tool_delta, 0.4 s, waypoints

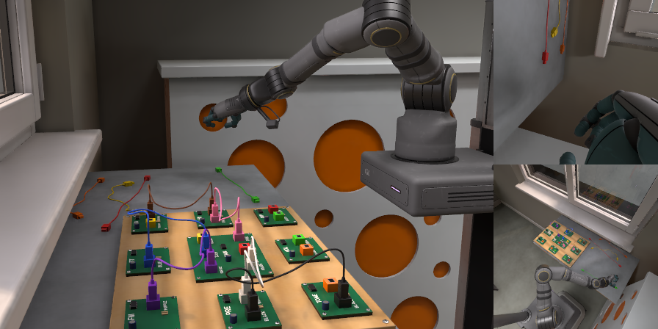R -71 211 1382, -26 63 74, -96 -9 -26, 12, tips 14 22 90, 14 57 92, 6 37 62. Base. Camera 1133, 0 22 98, 100 1 0

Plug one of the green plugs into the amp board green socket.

R573489565500493490501t500500500i500500500m500500499 B500500500
